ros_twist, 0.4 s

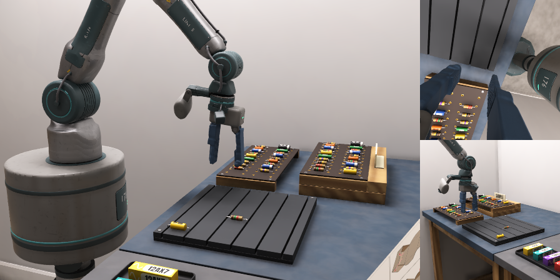R 442 -144 74, -11 6 -99, -92 38 12, 56. Camera 392 -1283 394, 3 97 -23, 100 -3 -1

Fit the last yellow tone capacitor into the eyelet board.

twist: {linear: {x: -0.094, y: -0.220, z: 0.006}, angular: {x: 0.01, y: 0.01, z: 0.00}}
gripper: {position: 0.056}
